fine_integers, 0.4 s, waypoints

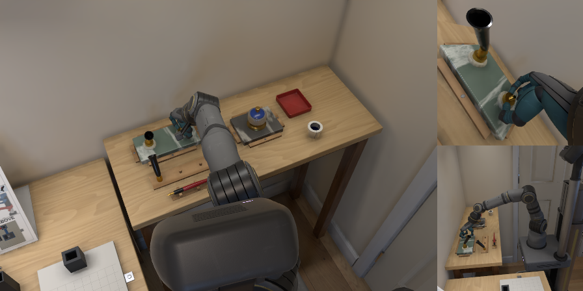R 539 31 26, -1 0 -100, 97 24 -1, 10, tips 13 23 90, 16 56 92, 5 37 54. Base. Camera -182 220 941, 55 -23 -80, -41 -91 -2
53931,3088,2586,-19358,-24646,156,1048,1335,2308,9025,1643,5558,9172,511,3675,5387,0,0,0

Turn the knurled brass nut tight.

53788,3143,2616,-28565,-13208,28,0,1544,3636,8432,1745,4109,8459,510,3777,5309,1,-8,-2
